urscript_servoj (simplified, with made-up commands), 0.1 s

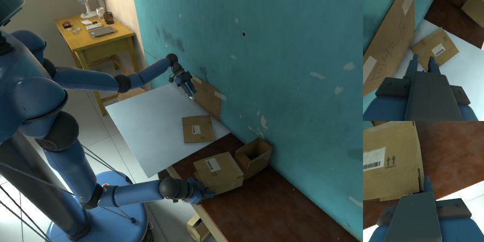R joints 33 -10 115 17 -58 -22, 486 -417 58, 74 -19 -64, -25 -97 0, 6. L joints 2 52 49 39 -90 -72, 749 104 182, 19 -62 -76, -96 -29 0, 29. Torso joints 408. Camera 170 -789 925, 36 65 -67, 84 -53 -7
right: servoj([0.5828, -0.1797, 2.0125, 0.2997, -1.0056, -0.3860])
right: rq_move(238)
left: servoj([0.0416, 0.9140, 0.8576, 0.6758, -1.5662, -1.2498])
left: rq_move(176)
set_torso([0.408])

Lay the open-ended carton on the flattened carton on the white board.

right: servoj([0.5601, -0.1909, 2.0426, 0.2794, -1.0171, -0.3552])
right: rq_move(239)
